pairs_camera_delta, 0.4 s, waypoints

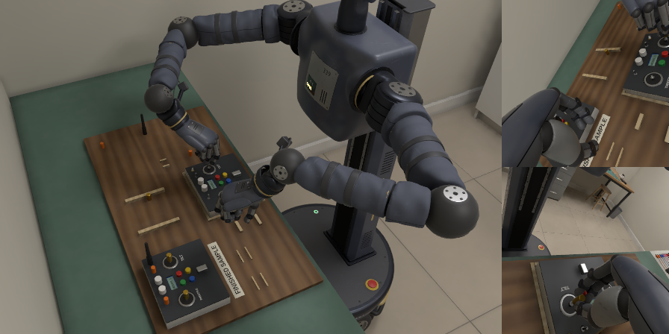R -119 -23 1369, 6 72 69, 95 18 -27, 2, tips 15 37 124, 24 56 126, 6 52 125, -10 43 56, -22 42 51. L -28 115 1148, -1 72 69, 98 13 -12, 23, tips 15 -28 125, 23 -66 126, 7 -66 125, -10 -40 66, -22 -39 60. Base. Camera 1018, 1 -72 -69

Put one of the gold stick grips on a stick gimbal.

R: position x=+0 y=+8 z=+7 rotation rx=+0.1 ry=+0.1 rz=-0.1 grip=-1 thumb thumb_x=+2 thumb_y=+8 thumb_z=-3 index index_x=-2 index_y=-7 index_z=-2 middle middle_x=+0 middle_y=-1 middle_z=+0 ring ring_x=-1 ring_y=+0 ring_z=+0 little little_x=+0 little_y=+0 little_z=+0 | L: position x=+0 y=+0 z=+0 rotation rx=+0.4 ry=+0.1 rz=-0.2 grip=+1 thumb thumb_x=+0 thumb_y=+0 thumb_z=+0 index index_x=+0 index_y=-1 index_z=+0 middle middle_x=+0 middle_y=-1 middle_z=+0 ring ring_x=+0 ring_y=-1 ring_z=+0 little little_x=+0 little_y=+0 little_z=+0 | base forward=+0 left=+0 turn_left=+0.0
